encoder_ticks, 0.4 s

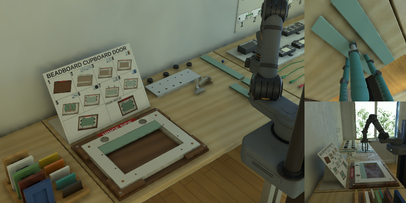R joints 6 43 29 122 -10 35 -56, 419 -253 797, -1 0 -100, -1 -100 0, 65. Torso joints 665. Base. Camera -551 1122 1906, 64 -50 -58, -62 -79 0
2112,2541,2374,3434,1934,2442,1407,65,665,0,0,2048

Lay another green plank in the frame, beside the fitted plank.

2089,2536,2275,3445,1909,2543,1457,53,665,0,0,2048
